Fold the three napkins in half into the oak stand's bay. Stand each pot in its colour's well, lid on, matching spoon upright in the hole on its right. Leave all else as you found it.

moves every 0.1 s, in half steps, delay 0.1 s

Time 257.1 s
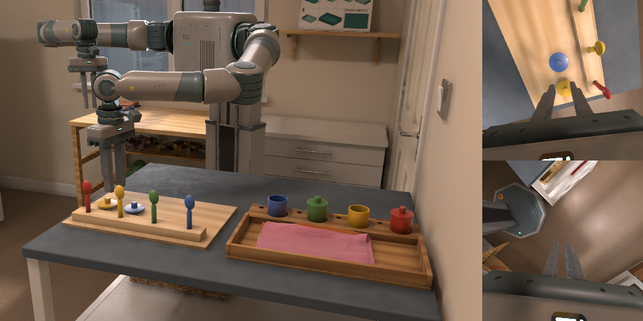C518 R368583651500600499411500454016e314522716 L420612529500600500460500409036e504542550

L473560507
L488546503
L498528502
hold
hold
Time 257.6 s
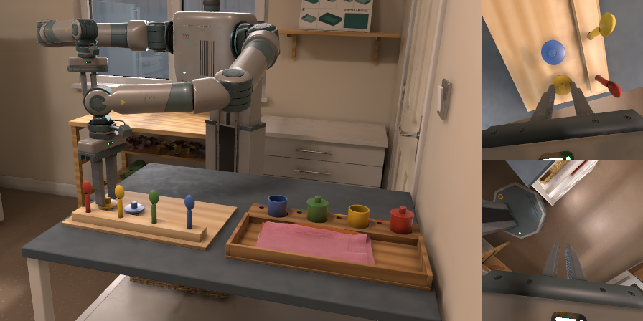C518 R368583651500600499411500454016e314522716 L415621530500600500460500409036e497548553

hold
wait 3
L506498499
hold
hold
hold
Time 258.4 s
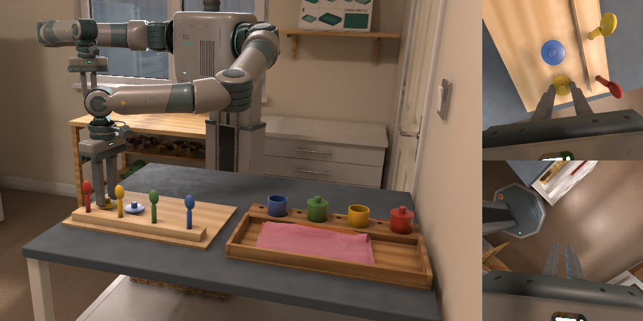C518 R368583651500600499411500454016e314522716 L415621530500600500460500409036e498548553

hold
L502498502500500500495
hold
L502498502500500500495
hold
L502498502500500500495
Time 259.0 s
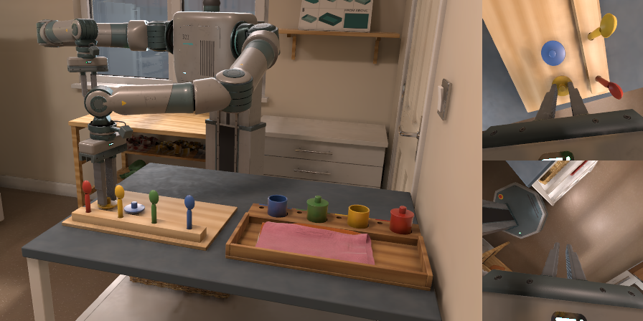C518 R368583651500600499411500454016e314522716 L415621530500600500460500409026e498548553

hold
L502498502500500500495
hold
L502498500500500500495
hold
